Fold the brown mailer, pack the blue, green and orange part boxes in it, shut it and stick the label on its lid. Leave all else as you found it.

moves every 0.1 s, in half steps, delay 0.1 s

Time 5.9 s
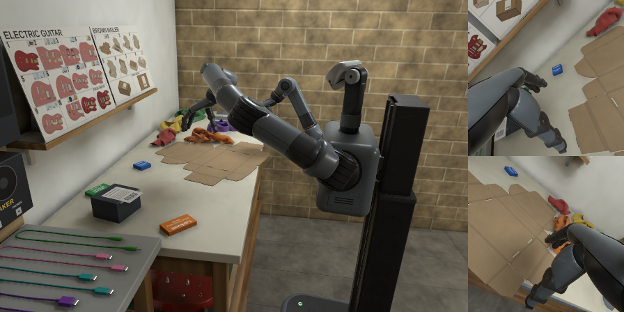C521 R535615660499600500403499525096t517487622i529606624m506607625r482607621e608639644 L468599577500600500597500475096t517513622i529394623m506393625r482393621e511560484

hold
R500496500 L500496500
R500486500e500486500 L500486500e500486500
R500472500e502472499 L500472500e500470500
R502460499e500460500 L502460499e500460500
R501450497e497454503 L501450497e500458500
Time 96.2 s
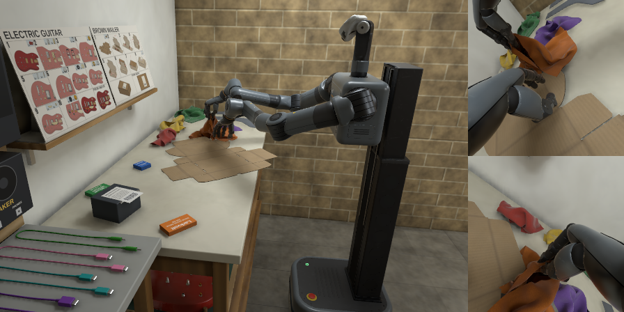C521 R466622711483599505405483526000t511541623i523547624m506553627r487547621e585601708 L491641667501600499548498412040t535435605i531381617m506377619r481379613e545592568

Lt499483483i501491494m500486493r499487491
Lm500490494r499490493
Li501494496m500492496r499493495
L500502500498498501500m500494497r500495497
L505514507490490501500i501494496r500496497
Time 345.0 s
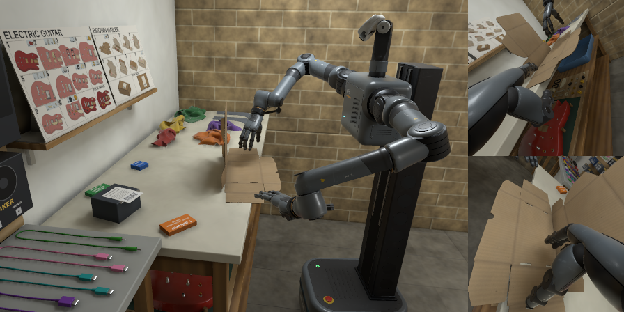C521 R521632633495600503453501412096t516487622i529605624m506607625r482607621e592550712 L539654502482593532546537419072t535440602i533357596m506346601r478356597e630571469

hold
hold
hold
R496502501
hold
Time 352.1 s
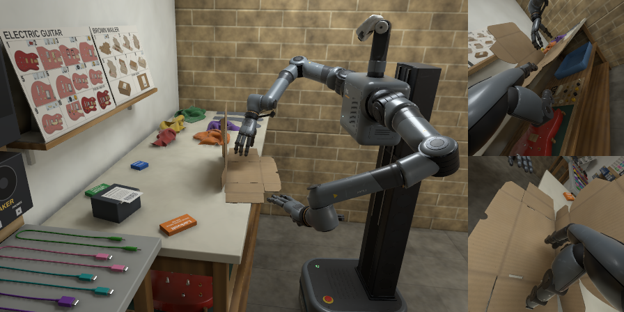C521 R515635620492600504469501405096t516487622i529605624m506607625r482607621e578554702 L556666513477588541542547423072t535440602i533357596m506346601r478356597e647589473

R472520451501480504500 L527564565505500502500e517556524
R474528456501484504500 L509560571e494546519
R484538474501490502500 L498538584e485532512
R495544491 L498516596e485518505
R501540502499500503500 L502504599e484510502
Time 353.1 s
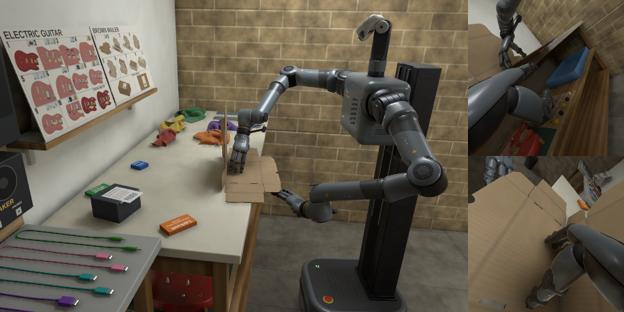C521 R508649609487599503483500401096t516487622i529604624m506605624r482607621e569564692 L560681561476587544541550424072t535440602i533357596m506346601r478356597e637602478

R501530502i500503499m500502500 L499488579e418482491
Rm500503501 L499476558
Rt501500500i500504499 L506462534500502500500
L509452514497504497500
Ri500503499m500503501 L504446501492510494500
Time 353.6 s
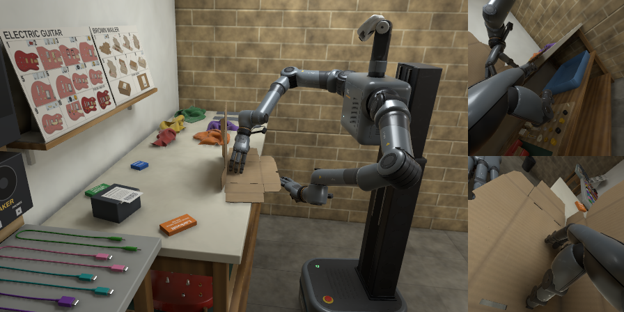C521 R508649609486599500483497401096t517487622i529605624m506605624r482607621e570565693 L562674578476587543541549423072t535440602i533357596m506346601r478357598e612588475

Rm500504501 L494442489490516495500r500498498
L481442483490520495500r500496496
Ri500502499m500504502 L471446483490524495500r499495494
L461448486490522495500r499494492
L457450488488516496500r500496494
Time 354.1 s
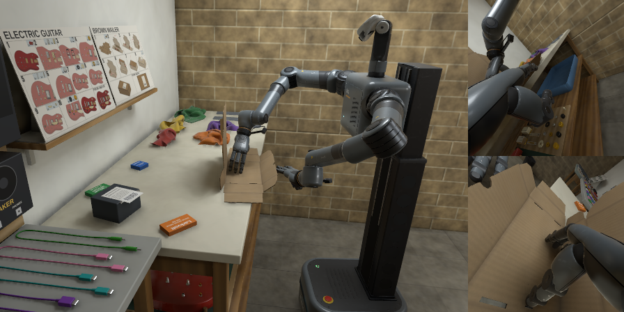C521 R508649609485599500483497402096t517488622i529607623m506606624r482607621e569565693 L560660574487592537530539413072t535440602i533357596m506346601r478358600e601566475

L456456490483510495500
Rt500499499i500502499 L455462493483506493500r499495494
Rm500504500 L456466495480504492500r499495494
L456470495475504490500r499495494e449418554
Rt500501500 L453474493473502489500r500496494e452418562
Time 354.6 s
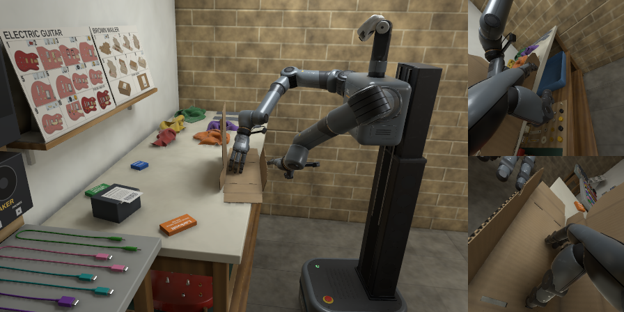C521 R508649609485599500482497402096t517487621i529606624m506607625r482607621e569565693 L550649571496598522524522405072t535440602i533357596m506346600r478358600e588544486

Rt500502501 L457480494473500489500r500496494e457420569
Rt500504501 L462484495472498487500r500496494
Rt501505502 L467486497472498487500r499496494
Rt501505501 L470488500472498487500
Rt501505501m500503501 L473490501472498487500r500498498
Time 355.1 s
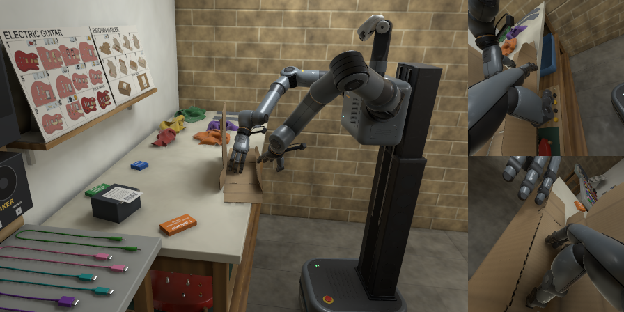C521 R508649609485599500482497402096t517488622i529606623m506608624r482607621e569564693 L542643569507600496525495403072t535440602i533357596m506346600r478354594e579527503

Rt501503500 L474492503471498485500r500503505
L475496507471498485500
L477500508471498485500
Rm500502501 L479502507471498483500r501507508e473504550
L483504506476498487500r501508509
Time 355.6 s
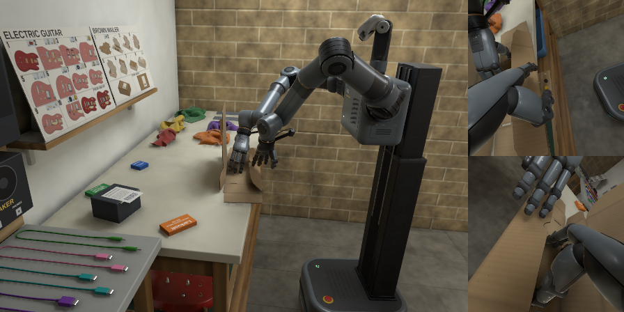C521 R508649609485599500482498402096t517490622i529606623m506608624r482607621e569564693 L537640570518594472524468408072t535440602i533357596m506346600r478354595e573523517

Rm500501501 L488510502487498492500r501510510
R502528499508498493500 L490514497491498493500r501508509
Lr501506506
Rm500501501 Lr501505504
Lr500501500
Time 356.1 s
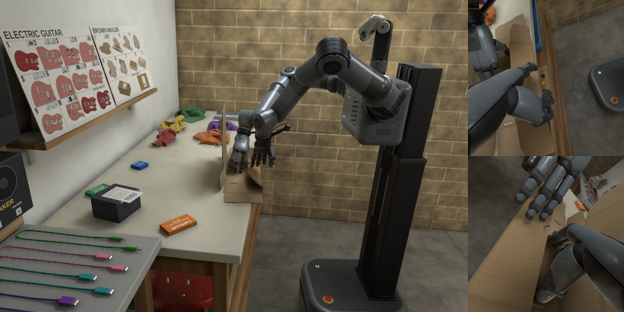C521 R508649609485599500482498402096t518491622i529606623m506608625r482607621e569565693 L537639571520593467523463410072t535440602i533357596m506346600r478356598e572523518

Rm500500501
Ri500503498 Lr500502502
Lr500503504
Lr501504506
Ri500504498
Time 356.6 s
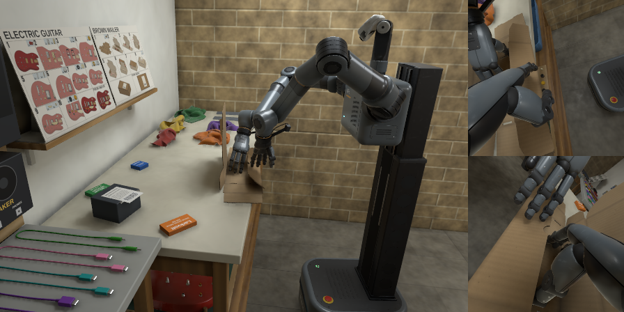C521 R508649609485599500482498402096t518491622i529606624m506608625r482607621e569565693 L537639570520592467523463410072t535440602i533357596m506346600r478355596e572523518

Ri500504498 Lr501505507
Ri500505497 Lr501505505
Rm500500501 Lr500499499
Ri501505497 Lr499496494
Ri501505497m500499500 L490516495491496493500
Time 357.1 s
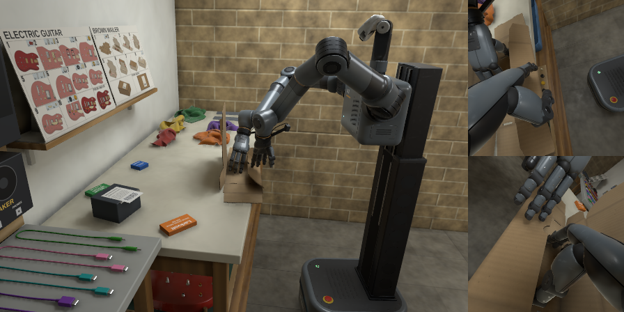C521 R508649609485599500482498402096t518491622i529606623m506608625r482607621e569565693 L537639570520592467523463410072t535440602i533357596m506345600r478355596e572523519

Ri501506497 L485518495488498491500r500496494
L481518494488498491500r500496494
Rt500501500m500499501 L481518494488498491500m500499498r500496494
L482516496r500496494
Rm500498502 Lr500496494
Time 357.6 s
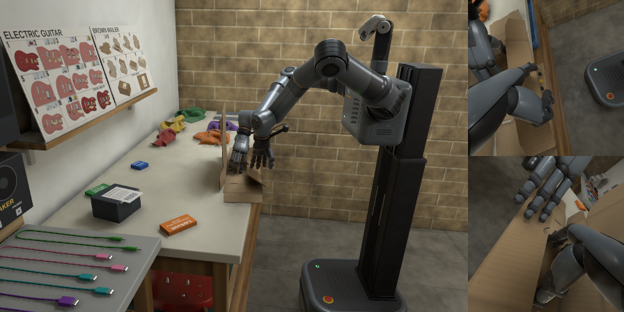C521 R508649609485599501482498402096t517491621i529608623m506608624r482607621e569565692 L536640569521591464519460410072t535440602i533357596m506347601r478351591e571525519

R503528503 Lm500497496r500496494
hold
Lr500498497
Rm500498502 Lm500498497r500500499
Lm500499498r500502502
Lr501505506
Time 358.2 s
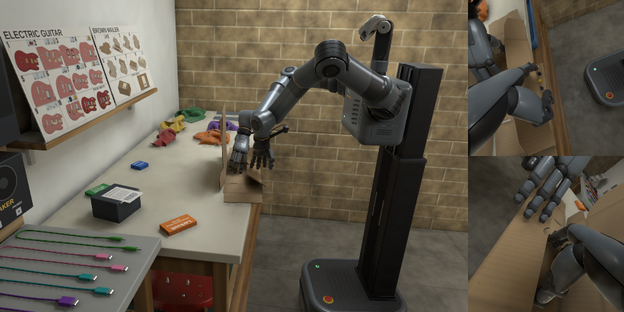C521 R508649609485599501482498402096t517491622i529608623m506608624r482607621e569565693 L536640568520591464519460410072t535440602i533357596m506345600r477350589e571525519

Lm500498497r501510512
Ri500499500
Ri500498501m500497502 Lr501508510
R503528501
hold
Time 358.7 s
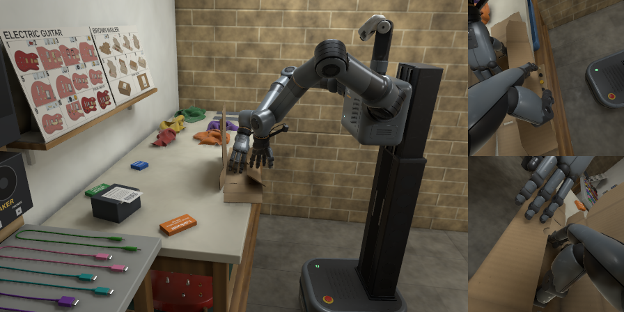C521 R508649609485599501482498402096t517491622i529607623m506608625r482607621e569565693 L535640569519592465519461410072t535440602i533357596m506346601r478354594e571525518

Rm500496502 Lr501507508
Lr501507509
Ri500499500 Lr501508509
Lr501510511
Lr501506507
L489520493
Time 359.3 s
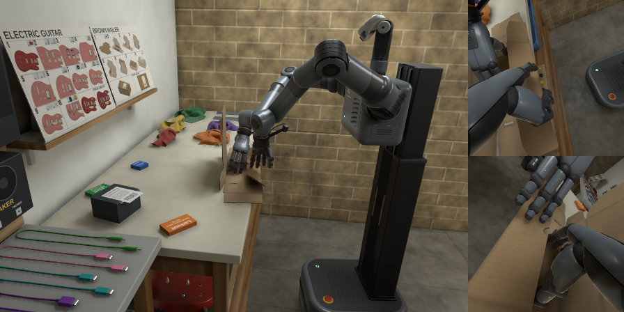C521 R508649609485599500482498402096t517491622i529606623m506608625r482607621e569565693 L535640570519592465519462410072t535440602i533357596m506346601r478354595e571525518

Rt501501500m500496501 Lr500504504
Lr500502502
Lr500501501
Rt501501501m500495502 Lr500504505
Lr501506507
Lr501508510
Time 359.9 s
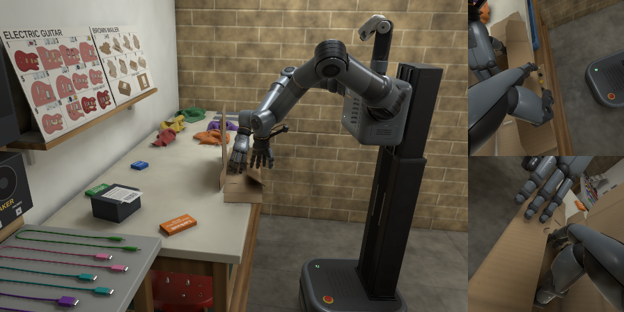C521 R508649609485599501482498402096t517491622i529606623m506607624r482607621e569565692 L536640569520591465519461410072t535440602i533357596m506346601r478352592e571525518

Lr501510511
R503528503i500499500 L486518497r501511512
Ri500498500 L486522497r501510511
Ri500497501 L485526495r501511512
Ri499494502 L485528493
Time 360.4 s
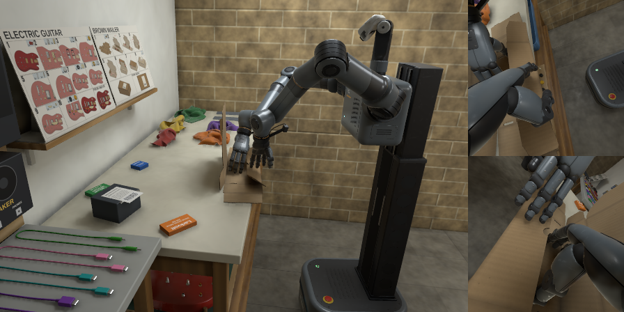C521 R508649609485599501482498402096t518492622i529605623m506608625r482607621e569565692 L535640570519592465519462409072t535440602i533357596m506346601r478354595e571525518

Ri499492503m500495501 L485528493r501510510
Ri499493502 L485528493r501508508
Lr501506506
Ri499493501 Lr501507508
Lr501509510
